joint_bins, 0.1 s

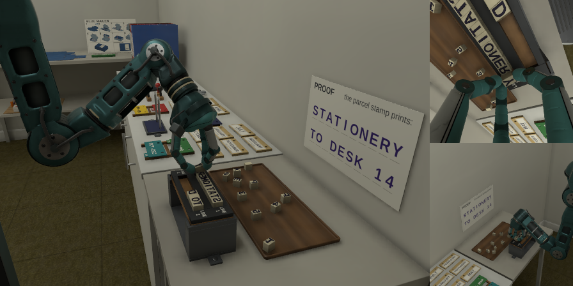R joints -9 -1 131 -41 -100 -124, 403 -30 847, 19 -3 -98, -46 88 -11, 14, tips 0 -8 152, 25 14 153, -8 4 153. Torso joints 633. Base. Camera 236 -663 1173, 27 88 -39, 96 -29 0

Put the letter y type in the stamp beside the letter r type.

128 127 128 128 128 129 0 128 128 128 128 128 128 128 128 128 128 128 128 128
